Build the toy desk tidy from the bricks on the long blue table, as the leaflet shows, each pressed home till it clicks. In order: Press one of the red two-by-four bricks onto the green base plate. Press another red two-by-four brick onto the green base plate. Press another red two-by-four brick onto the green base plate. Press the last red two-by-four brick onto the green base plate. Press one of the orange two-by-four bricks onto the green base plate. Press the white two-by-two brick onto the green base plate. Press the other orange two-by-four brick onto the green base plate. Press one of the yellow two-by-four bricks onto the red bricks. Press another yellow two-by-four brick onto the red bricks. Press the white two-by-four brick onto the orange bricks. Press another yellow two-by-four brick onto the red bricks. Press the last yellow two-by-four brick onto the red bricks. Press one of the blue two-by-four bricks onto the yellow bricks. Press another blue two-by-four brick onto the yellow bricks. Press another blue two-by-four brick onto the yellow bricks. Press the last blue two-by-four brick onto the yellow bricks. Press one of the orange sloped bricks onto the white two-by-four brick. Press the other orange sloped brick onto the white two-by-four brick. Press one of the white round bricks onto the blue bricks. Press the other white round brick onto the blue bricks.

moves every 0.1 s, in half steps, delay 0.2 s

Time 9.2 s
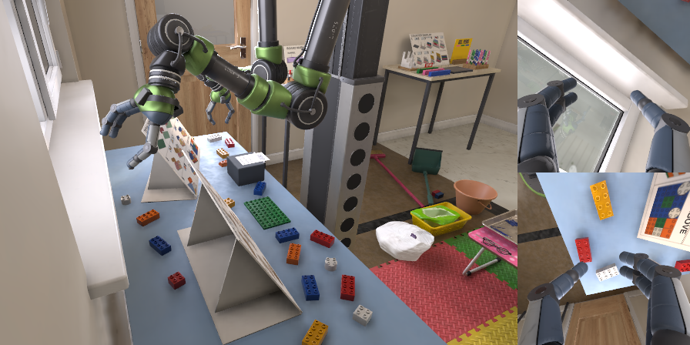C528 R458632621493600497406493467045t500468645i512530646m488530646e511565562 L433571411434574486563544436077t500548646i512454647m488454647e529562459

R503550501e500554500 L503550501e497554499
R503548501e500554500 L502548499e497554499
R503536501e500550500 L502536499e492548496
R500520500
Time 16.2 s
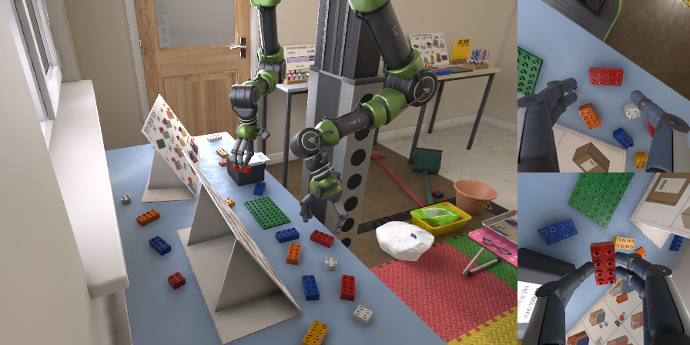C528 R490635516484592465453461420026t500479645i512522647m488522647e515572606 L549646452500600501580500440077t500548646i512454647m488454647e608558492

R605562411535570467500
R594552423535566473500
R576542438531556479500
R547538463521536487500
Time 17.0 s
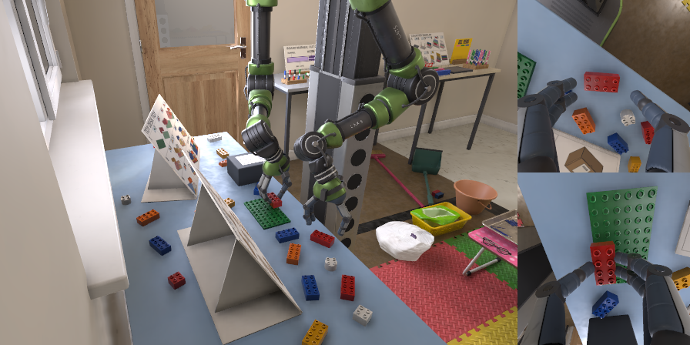C528 R515653495496600498410496457026t500479645i512522647m488522647e503581574 L551648452500600500581500441077t500548646i512454647m488454647e609557493

hold
hold
hold
R500500500
hold
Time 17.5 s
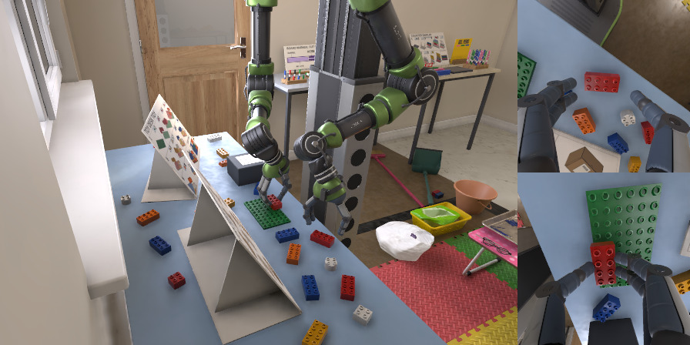C528 R515654495497600498410496457026t500479645i512522647m488522647e503581573 L551648452500600500581500441077t500548646i512454647m488454647e609557493

R497500499
hold
Rt500520492i500480492m500480492
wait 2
R501478502
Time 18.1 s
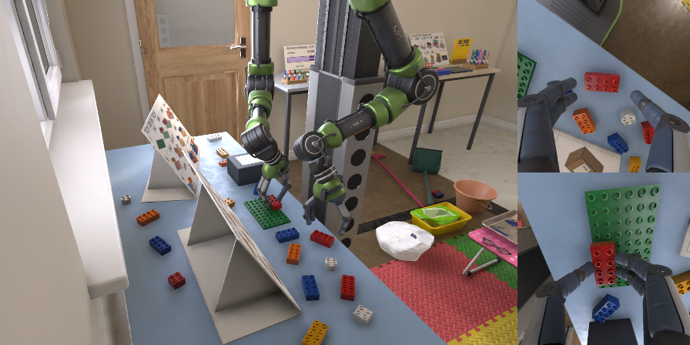C528 R515654495497600498410496457025t500479645i512522647m488522647e503581573 L551648452500600500581500441077t500548646i512454647m488454647e609557493

R502462499
R506466487
R511490475
R509518476
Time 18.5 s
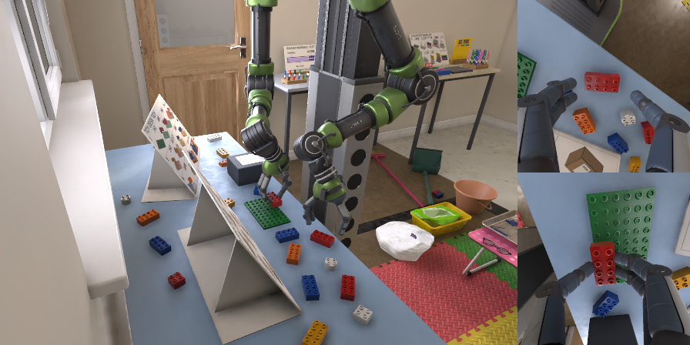C528 R515650495497600498410496457025t500479645i512521646m488521646e503581574 L551648452500600500581500441077t500548646i512454647m488454647e609557493

R506532485
R501528496
hold
hold
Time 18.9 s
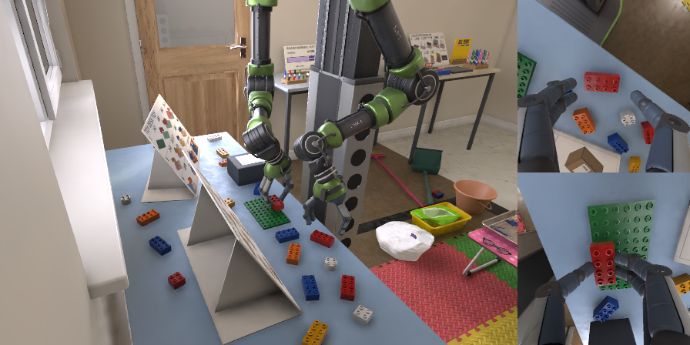C528 R517653491497600498410496457025t500479645i512521646m488521646e503581570 L551648452500600500581500441077t500548646i512454647m488454647e609557493

hold
L474488479
L446478459
L405468446
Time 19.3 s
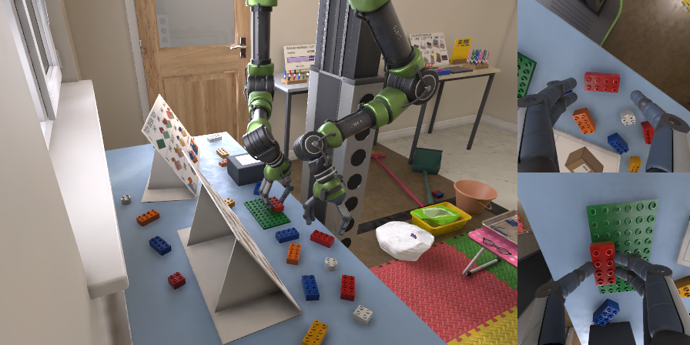C528 R517654491497600498410496457025t500479645i512521646m488521646e503581569 L551648452500600500581500441077t500548646i512454647m488454647e609557493

L381464448
L361462452
R500496500 L357462452
R500478500 L365460440
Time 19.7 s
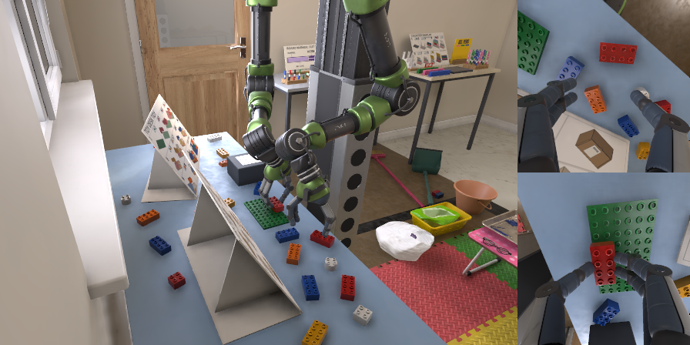C528 R517654491497600498410496457025t500479645i512521646m488521646e503581569 L535643444500600500581500441077t500548646i512454647m488454647e598565492

R502462499 L386458425
R506470487 L437456401
R511494477501500497500 L493458382
R511520477 L548466376
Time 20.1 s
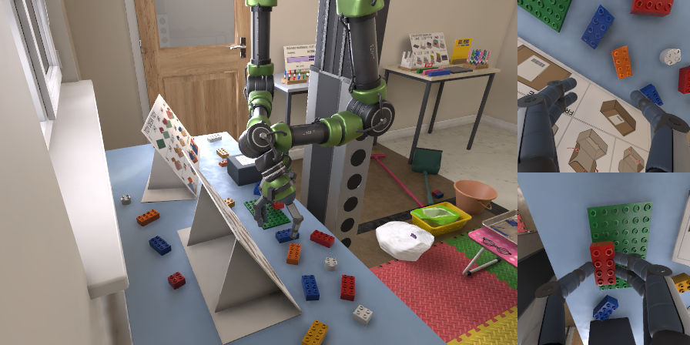C528 R517650491497600498410496457025t500479645i512521646m488521646e503581570 L514636433500600500581500441077t500548646i512454647m488454647e579576482

R508532487 L581472379
R505528496 L589480402
L579486427
L552492459
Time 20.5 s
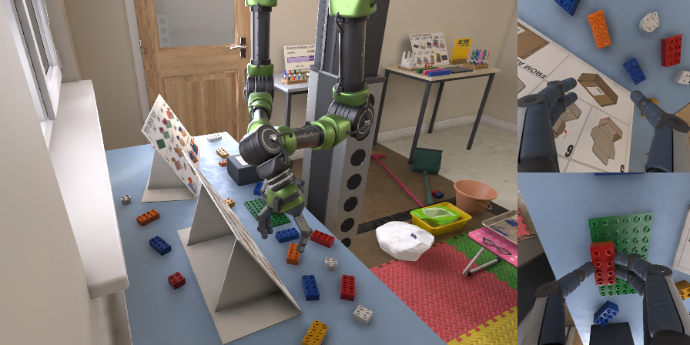C528 R518653488498600499410498457025t500479645i512521646m488521646e503581566 L520630412500600501581501441077t500548646i512454647m488454647e567578484

hold
hold
hold
hold
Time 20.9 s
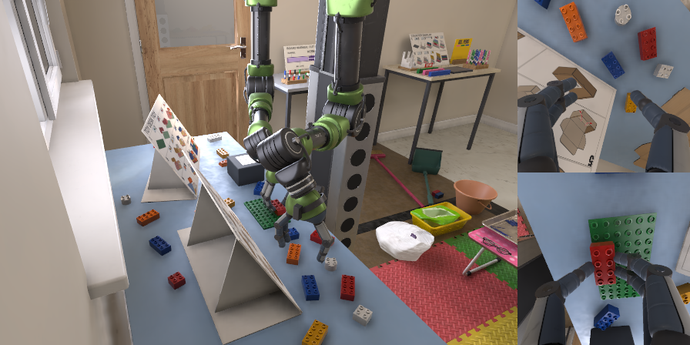C528 R518654488498600498410498457025t500479645i512521646m488521646e503581565 L528629405500600501581501441077t500548646i512454647m488454647e563578486

hold
hold
L501498504
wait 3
R501478504 L475502525
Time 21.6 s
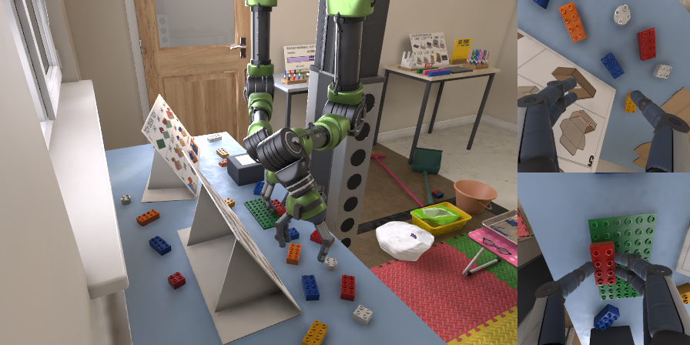C528 R518654488498600498410498457025t500479645i512521646m488521646e503581565 L528629405500600500581500441077t500548646i512454647m488454647e563578486

R498460507 L448506552
R488466532 L421512584
R478488552 L413518604499500503500
R478518552t500520493 L428528624497500510500
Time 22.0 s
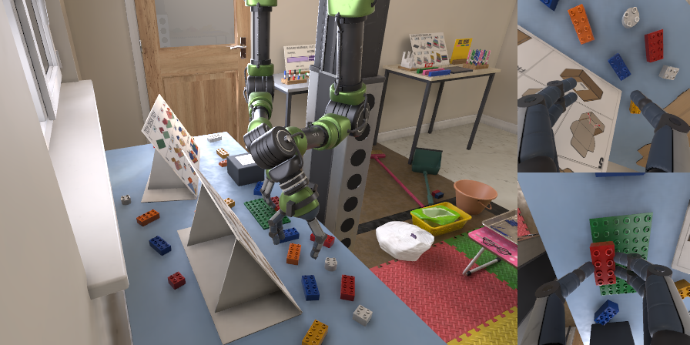C528 R518650488498600498410498457025t500479645i512521646m488521646e503581566 L523630410500600500581500441077t500548646i512454647m488454647e565578486

R487530530 L459534632495500516500
R498526511 L519540623501500508500
R501514504 L572542600507500496500
L616542574507500489500
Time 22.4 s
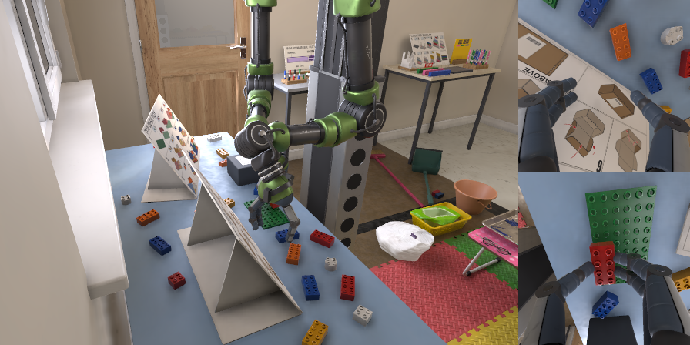C528 R515653495498600498410498457026t500478645i512521646m488521646e503581573 L512634429496600497581501441077t500548646i512454647m488454647e574577482

L636538557
R500500500 L642536551
L638534552
L616532555
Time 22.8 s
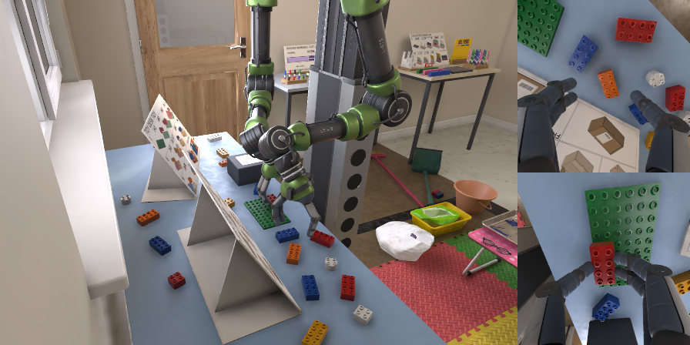C528 R515654495498600498410498457026t500478645i512521646m488521646e503581573 L531641442500600499581500441077t500548646i512454647m488454647e591570486

L586528553
L548518536
L521510518
hold
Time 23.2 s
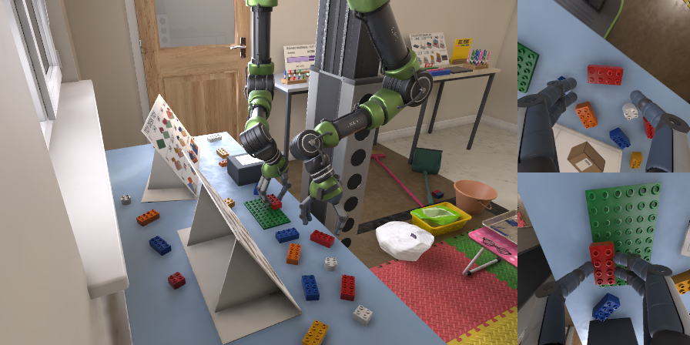C528 R515654495498600498410498457026t500478645i512521646m488521646e503581573 L549647451500600499581500441077t500548646i512454647m488454647e606558494

hold
hold
hold
R501478502
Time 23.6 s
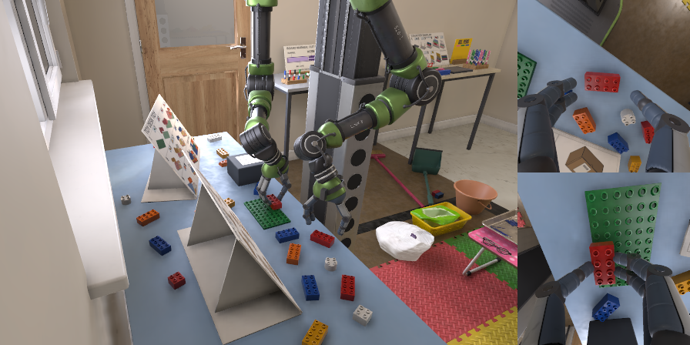C528 R515654495498600498410498457026t500478645i512521646m488521646e503581573 L551648452500600500581500441077t500548646i512454647m488454647e610556491

R501462497
R506468485501500497500
R508492474502500495500
R509518476
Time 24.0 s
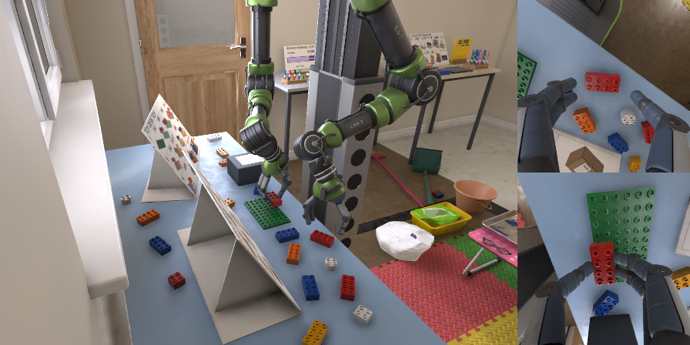C528 R515650495498600498410498457026t500478645i512521646m488521646e503581573 L551648452500600500581500441077t500548646i512454647m488454647e610557491

R506532485
R503528497
hold
hold
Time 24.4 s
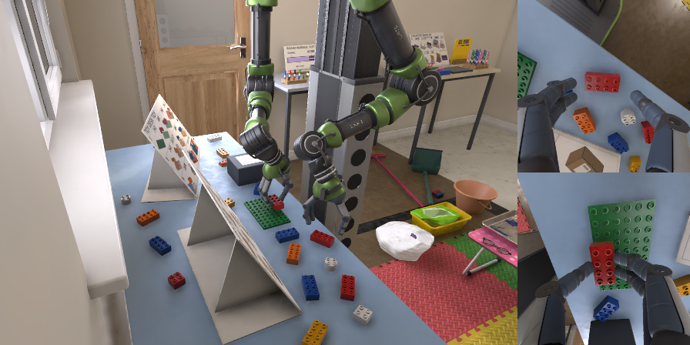C528 R517653491500600500410500457026t500478645i512521646m488521646e503581569 L551648452500600500581500441077t500548646i512454647m488454647e610557491

hold
R498478501
R497462503
R492468513
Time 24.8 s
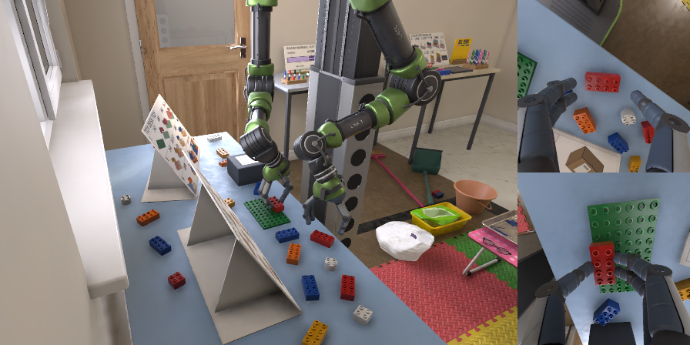C528 R517654491500600499410500457026t500478645i512521646m488521646e503581569 L551648452500600500581500441077t500548646i512454647m488454647e610557491

R488492525
R489520525
R493534517
R498528505
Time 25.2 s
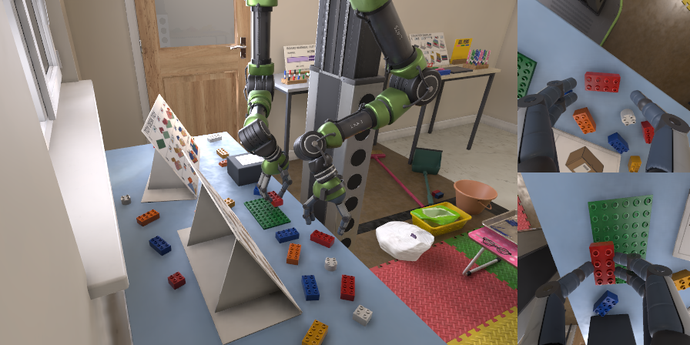C528 R515650494500600499410500457026t500478645i512521646m488521646e503581571 L551648452500600500581500441077t500548646i512454647m488454647e610557491

hold
hold
hold
hold
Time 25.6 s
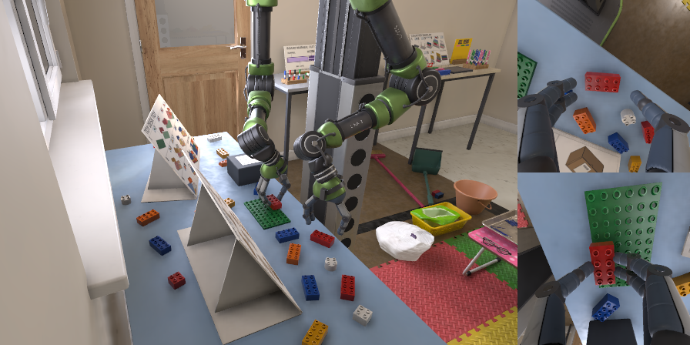C528 R515654495500600499410500457026t500478645i512521646m488521646e503581572 L551648452500600500581500441077t500548646i512454647m488454647e610557491

R501502502 L498522501502498499500t500498500i500501500m500501500
R498504501 L496544501502496499500t500493500i500505500m500505500
R498508501 L496556499t500498500i500501500m500501500
R498510501 L498548501t500491499i500507499m500507499
R500516500 L498530501t500497500i500503500m500503500
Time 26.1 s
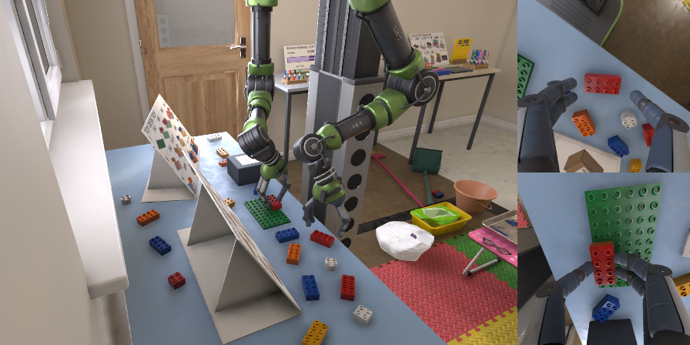C528 R515654495500600499410500457026t500478645i512521646m488521646e503581572 L550651452500600500582500442074t500546646i512455647m488455647e608558492

R500520500 Lt500495500i500505500m500505500
R501528502 Lt500495500i500505500m500505500
R501532502t500522492i500482494m500483494 L500502500i500505500m500505500
R501530502t500523490i500483495m500483495 Lt500498500i500501500m500501500
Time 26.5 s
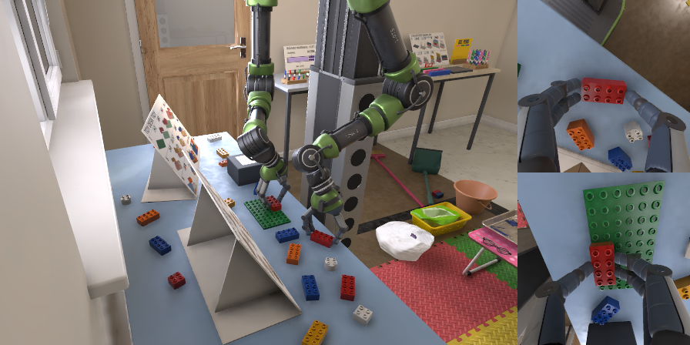C528 R515656495500600499410500457025t500478645i512521646m488520646e503581571 L550657452500600500582500443063t500540645i512460647m488460647e605560491

Lt500490498i500508499m500508499
Lt500481496i500514498m500514498
Lt500476494i500519497m500519497
hold
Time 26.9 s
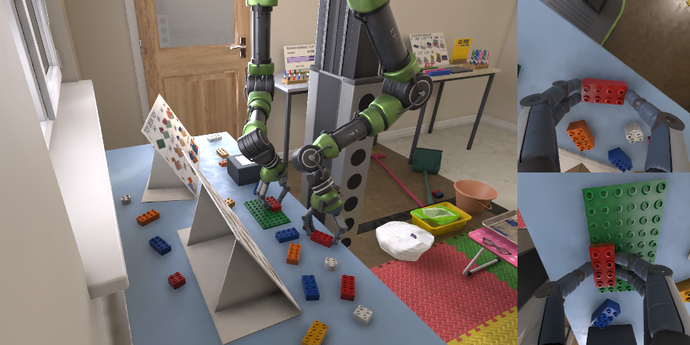C528 R515657495500600499410500457025t500479644i512521645m488521645e503581571 L550657452500600500582500443060t500539645i512461647m488461647e605560491

Lt500476494i500520496m500520496
R499514503t500512497i500491498m500491498
R499500503t500500501i500499500m500499500
R499492503t500499500i500501500m500501500
R500492500t500498500i500502500m500502500
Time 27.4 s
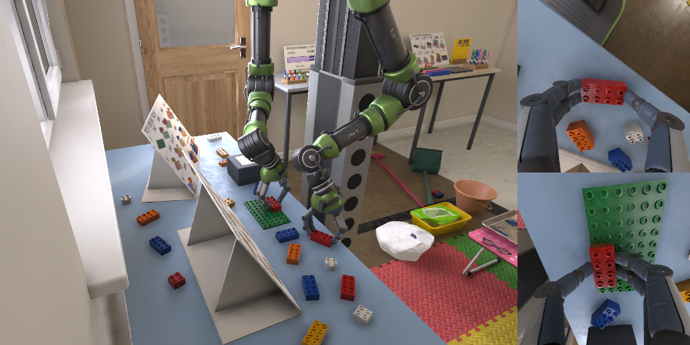C528 R515657495500600499410500457026t500478644i512521646m488521645e503581571 L550657452500600500582500443058t500537645i512462646m488462646e605560491

R500480500t500497499i500503500m500503500
R500462500
R496436501500506500500t500492500i500508500m500508500 L501492502
R492414501500518500500t500484501i500516500m500516500 L500480500
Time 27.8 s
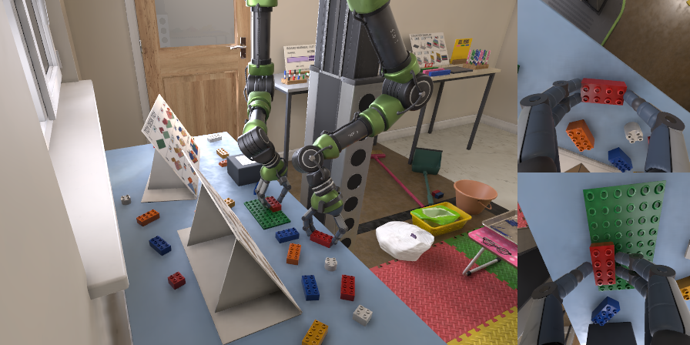C528 R515655495500600499410500457032t500475644i512524646m488524646e503581571 L550657452500600501582500443058t500537645i512462646m488462646e605560491

R477394501496532499500t500480502i500521501m500520501 L490462501500512500500
R458378502485542501500t500484501m500516501 L475446502500532500500
R437374502480546503500 L453436505500554500500
R425384502480546505500m500504500 L432438511500568500500
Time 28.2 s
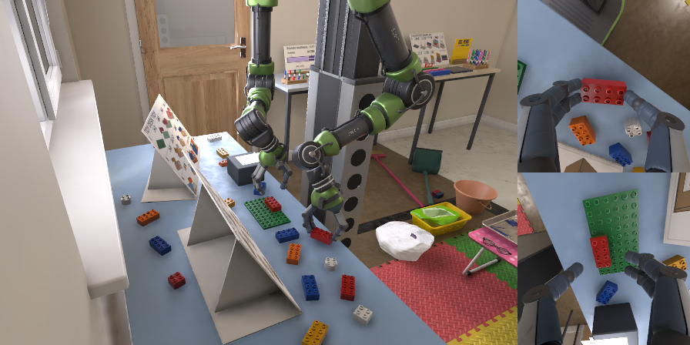C528 R513640495500600498405499468065t500458646i512541647m488540647e504581575 L549653452500600500580500440058t500537645i512462646m488462646e606559491

R417396503482544504500 L417446518500576500500
R406404503480544505500t500499500 L408456534500582500500
R394408506477546508500 L403464550500586500500
R385414510476548510500 L408474572502590499500
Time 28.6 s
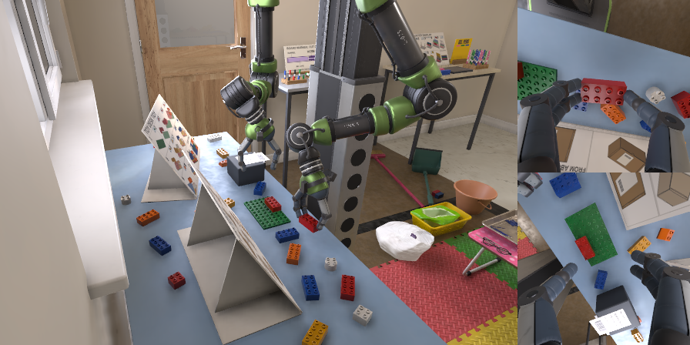C528 R500621495497599486400496494077t500453645i512547647m488546647e507580582 L538643454500600500551500414058t500537645i512462646m488462646e611559470

R378418514479548512500 L417482590502590499500
R371422519479550513500 L431492606502594499500
R366426523478550516500 L441496617502594499500
R362430528482552515500 L450504625502598499500
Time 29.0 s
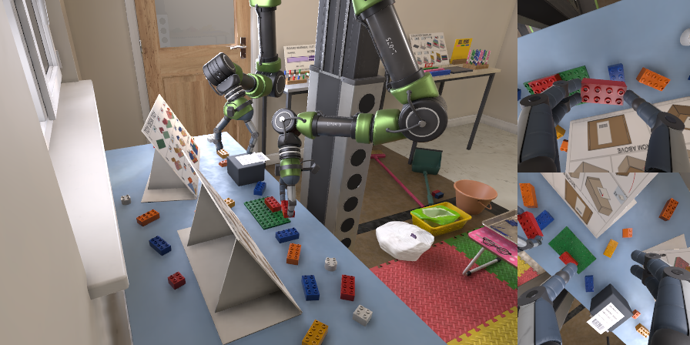C528 R481606496487596476403492522077t500452645i512547647m488547647e512579584 L523639466501600500502500400058t500537645i512462646m488462646e599564446

R360436535489552510500 L455510627502598499500
R358442542492552509500 L458522624502598499500
R358448548491552510500 L455532621503596501500
R359454559492552509500 L455538604503588501500
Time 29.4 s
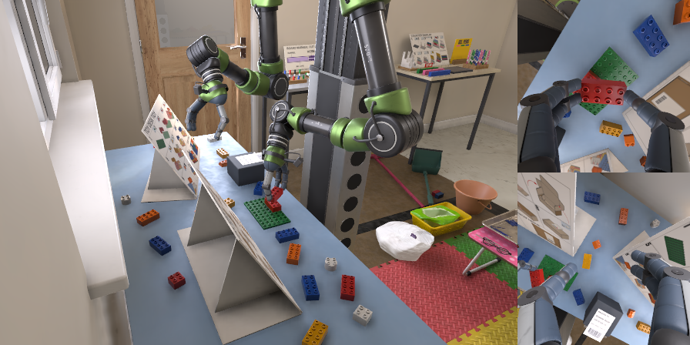C528 R458594500473592472414490550077t500452645i512547647m488547647e513580579 L514640486502600499447500415058t500537645i512462646m488462646e580570437

R363458568494552506500 L457540584503576501500
R367466579497552503500 L469540553502552499500
R371472586496552501500 L483540525
R377480597498552501500 L497538503
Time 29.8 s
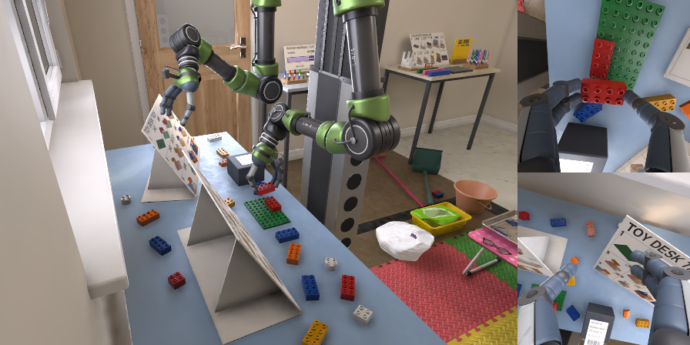C528 R434586510463590478433490573077t500452645i512547647m488547647e508581571 L507646503502600499413501451058t500537645i512462646m488462646e569575441

R384486607498552501500 L502532495
R393492619499552496500 L502522495503500501500
R402496627499552490500
R413498635499552485500
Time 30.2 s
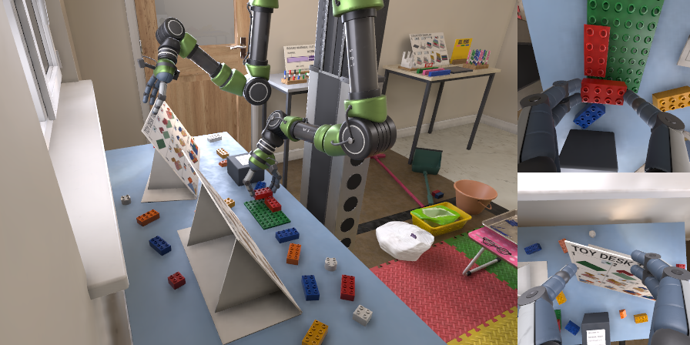C528 R413583526458590488457492590077t500452645i512547647m488547647e498581567 L506652505502600499410501457058t500537645i512462646m488462646e568576443

R421498641499552484500
R433498645498552488500
R443498648497554492500
R453498653498554494500
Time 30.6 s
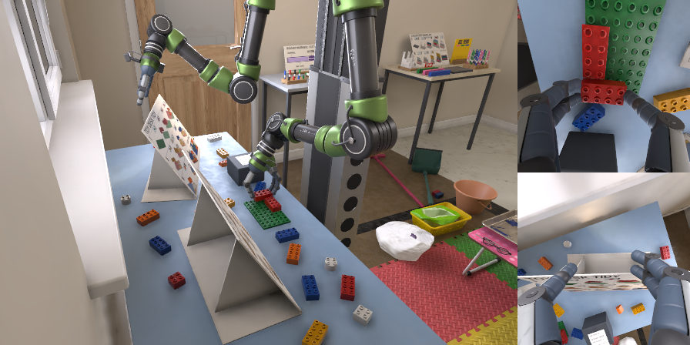C528 R398583549464593498485496599077t500452645i512547647m488547647e488580568 L505653505502600500409502458058t500537645i512462646m488462646e568576443

R460498655497552491500
R468500659494552483500
R474502659492552475500
R479522655488552470500
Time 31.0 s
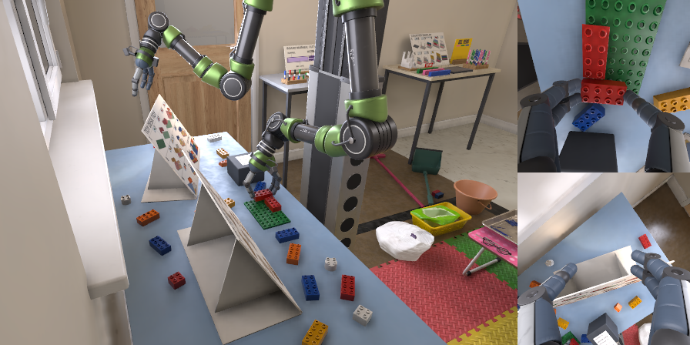C528 R390583575470595506515499599077t500452645i512547647m488547647e481578573 L506653505502600500410501457058t500537645i512462646m488462646e568576443

R487546646485552469500
R493580629485552469500
R498604611487552473500
R501626590491552480500
